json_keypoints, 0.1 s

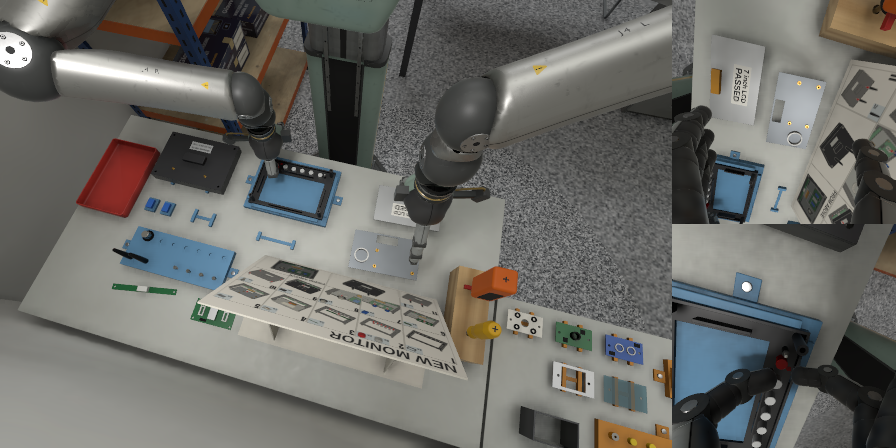R 251 -101 39, -6 -3 -100, -94 -34 7, 11, tips 0 -15 129, 23 102 129, 0 14 131, -23 102 129. L 383 260 186, -1 1 -100, 98 19 -1, 126, tips 0 76 145, 23 -74 147, 0 -74 147, -23 -74 147. Base. Camera 642 184 789, -33 -11 -94, -26 97 -2
{"right": {"points": [258.5, -97.8, 158.6, 265.5, -95.9, 37.8, 236.2, -106.6, 39.9], "thumb": [0.0, -15.4, 128.6], "index": [23.0, 102.4, 129.3], "middle": [0.0, 13.6, 131.1], "ring": [-23.0, 102.1, 129.4]}, "left": {"points": [384.6, 259.5, 306.2, 455.1, 274.2, 185.6, 311.6, 246.7, 186.9], "thumb": [0.0, 75.7, 144.9], "index": [23.0, -74.1, 146.5], "middle": [0.0, -74.1, 146.5], "ring": [-23.0, -74.1, 146.5]}, "base": [0.0, 0.0, 0.000]}

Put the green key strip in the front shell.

{"right": {"points": [258.6, -97.3, 184.0, 271.0, -93.3, 62.8, 230.9, -108.1, 65.8], "thumb": [0.0, -22.4, 128.6], "index": [23.0, 102.3, 129.4], "middle": [0.0, 20.6, 130.1], "ring": [-23.0, 102.9, 129.6]}, "left": {"points": [384.6, 259.4, 306.2, 455.2, 274.1, 185.6, 311.7, 246.6, 186.8]}}
